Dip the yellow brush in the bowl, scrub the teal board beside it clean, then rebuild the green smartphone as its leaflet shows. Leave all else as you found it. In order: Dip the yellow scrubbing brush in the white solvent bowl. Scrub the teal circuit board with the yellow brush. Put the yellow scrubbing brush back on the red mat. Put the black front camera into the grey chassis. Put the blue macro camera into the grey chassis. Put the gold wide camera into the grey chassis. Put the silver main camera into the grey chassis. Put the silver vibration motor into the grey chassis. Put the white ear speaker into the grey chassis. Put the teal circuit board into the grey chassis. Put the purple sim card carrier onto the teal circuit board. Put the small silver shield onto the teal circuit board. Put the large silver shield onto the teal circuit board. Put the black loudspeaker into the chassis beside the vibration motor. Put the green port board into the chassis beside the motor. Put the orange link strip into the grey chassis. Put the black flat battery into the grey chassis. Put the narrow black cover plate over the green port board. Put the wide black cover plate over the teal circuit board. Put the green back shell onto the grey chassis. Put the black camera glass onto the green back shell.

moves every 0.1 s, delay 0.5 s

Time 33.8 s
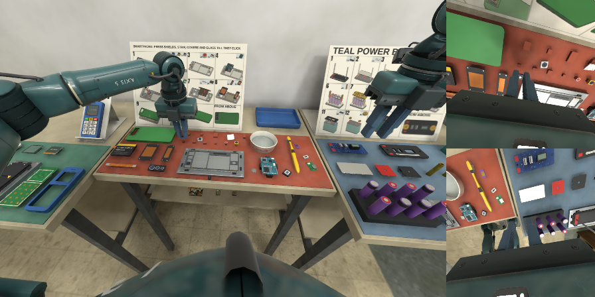C542 R585558325499600499600501493024e627528268 L468587355500600499600500493010e411533308

L504513491
L501510497
hold
L500500500
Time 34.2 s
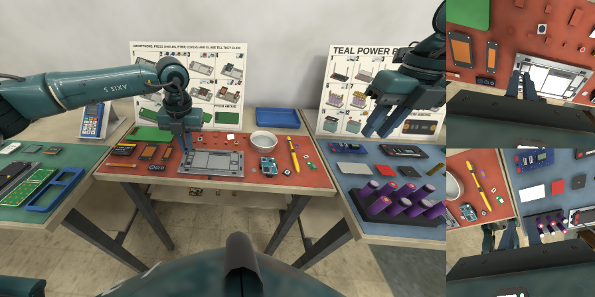C542 R585558325499600499600501493024e627528268 L474587339500600499600500493010e407532306

hold
hold
hold
hold
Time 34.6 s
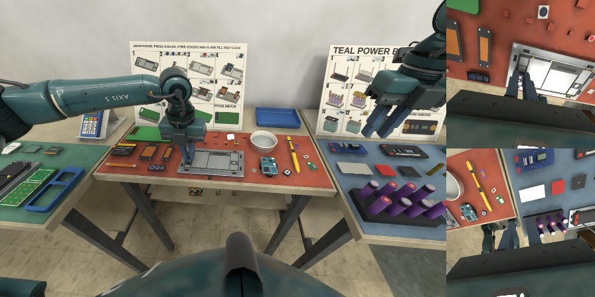C543 R583559319499600499600501491024e624528261 L473591333500600499600500491010e405534304

hold
L500501499
L500502499
L500504499
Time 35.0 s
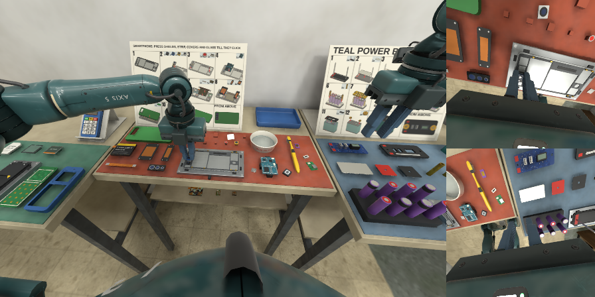C543 R583559319499600499600500491024e624528261 L473591333500600499600500491010e405534304

L500504500
hold
hold
hold
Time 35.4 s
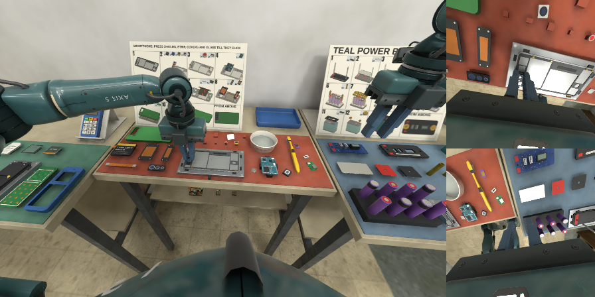C543 R583559319499600499600501491024e624528261 L473591333500600499600500491010e405534304

L500500501
L500501501
hold
L500501500
